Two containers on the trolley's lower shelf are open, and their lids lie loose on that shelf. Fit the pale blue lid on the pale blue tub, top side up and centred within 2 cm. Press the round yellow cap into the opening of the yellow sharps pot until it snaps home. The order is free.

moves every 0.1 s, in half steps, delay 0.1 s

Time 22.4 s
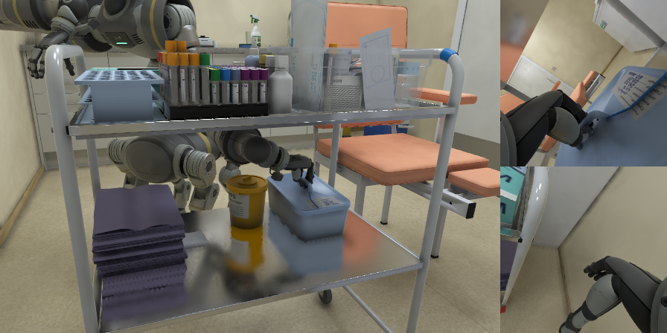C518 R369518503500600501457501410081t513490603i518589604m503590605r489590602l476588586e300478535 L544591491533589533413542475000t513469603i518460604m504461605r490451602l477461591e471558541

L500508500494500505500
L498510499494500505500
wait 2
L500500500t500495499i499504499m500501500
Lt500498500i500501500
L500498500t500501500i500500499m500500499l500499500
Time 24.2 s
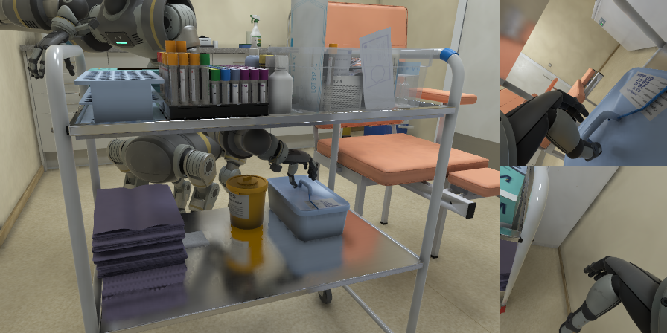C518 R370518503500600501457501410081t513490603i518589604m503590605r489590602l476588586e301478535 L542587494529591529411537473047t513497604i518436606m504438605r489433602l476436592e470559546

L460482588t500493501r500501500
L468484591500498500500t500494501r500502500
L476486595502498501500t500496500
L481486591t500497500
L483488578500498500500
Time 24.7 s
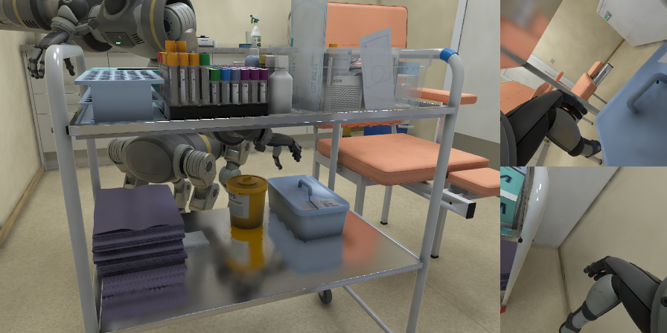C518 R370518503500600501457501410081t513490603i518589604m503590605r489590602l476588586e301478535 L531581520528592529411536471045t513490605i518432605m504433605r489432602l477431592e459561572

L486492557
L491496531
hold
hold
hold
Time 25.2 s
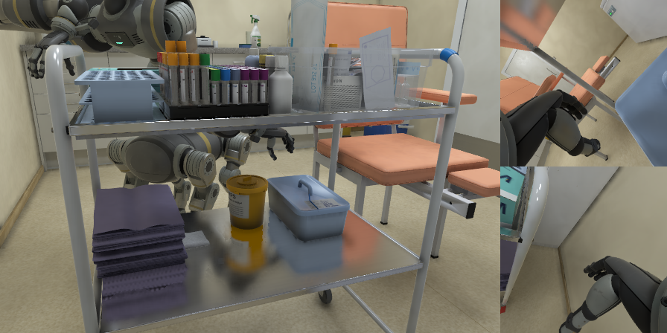C518 R370518503500600501457501410081t513490603i518589604m503590605r489590602l476588586e301478535 L529579530528592528412536471044t513489604i518432605m504433605r489432602l477431592e456561579

hold
hold
L500502500
hold
hold
L498500499
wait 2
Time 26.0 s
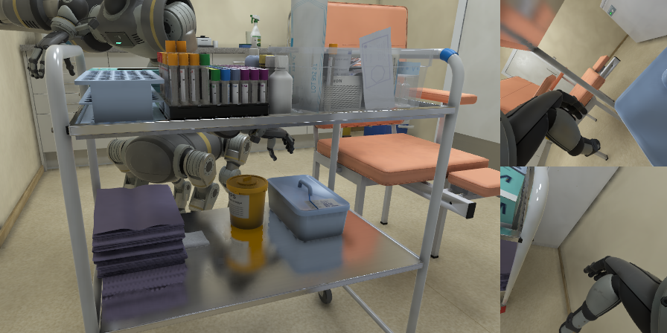C518 R370518503500600501457501410081t513490603i518589604m503590605r489590602l476588586e301478535 L529580530528592529412536471044t513489604i518432605m504433605r489432602l477431592e456561579

hold
hold
hold
hold
hold
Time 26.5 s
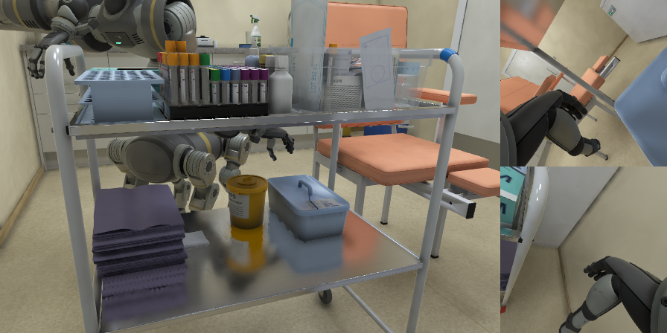C518 R370518503500600501457501410081t513490603i518589604m503590605r489590602l476588586e301478535 L529580530528592529412536471044t513489604i518432605m504433605r489432602l477431592e456561579

hold
hold
hold
hold
hold
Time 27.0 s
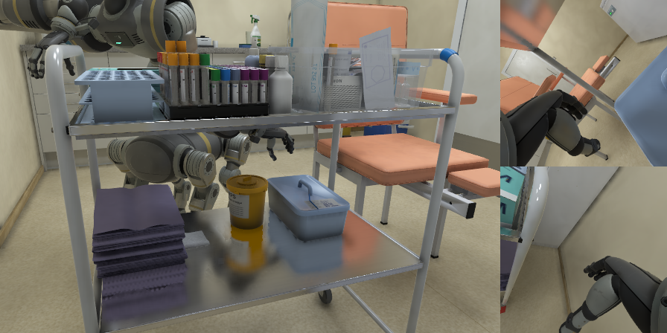C518 R370518503500600501457501410081t513490603i518589604m503590605r489590602l476588586e301478535 L529580530528592529412536471044t513489604i518432605m504433605r489432602l477431592e456561579

done
